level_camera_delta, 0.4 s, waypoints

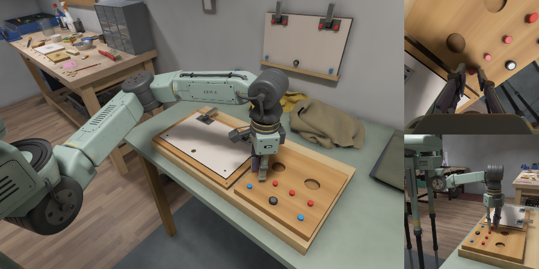R 114 485 444, -1 100 0, 1 0 -100, 25. Base. Camera 571, -6 62 79, 100 10 0

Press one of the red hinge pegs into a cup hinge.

R500508500500498500481 B500500500
